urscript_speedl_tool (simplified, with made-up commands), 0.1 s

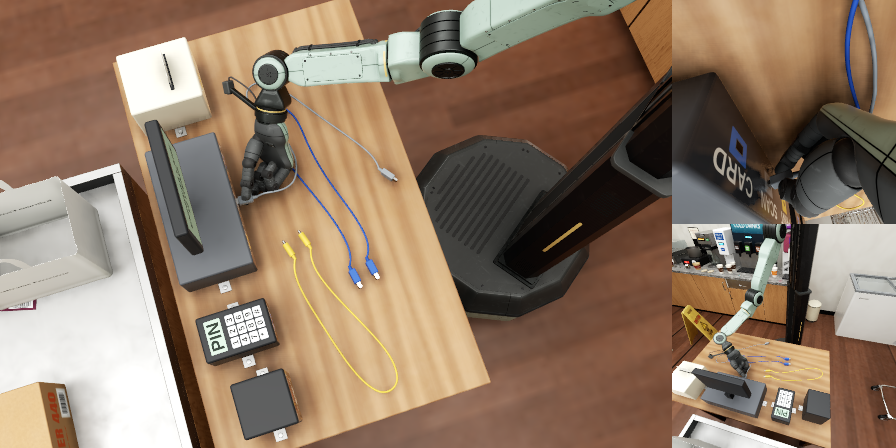R -183 1377 426, -45 12 -88, 42 90 -10, 0, tips 11 51 145, 22 71 151, 9 54 76, -14 52 68. Base. Camera 1423, 0 97 25, 100 0 0

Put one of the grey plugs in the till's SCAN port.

speedl(in_tool([0.009, 0.000, 0.008, 0.00, 0.00, 0.00]), a=5)
rq_move(255)
set_thumb([0.000, 0.000, 0.000])
set_index([0.000, 0.000, 0.000])
set_middle([0.000, 0.000, 0.000])
set_ring([0.000, 0.000, 0.000])
set_base([0.000, 0.000, 0.00])
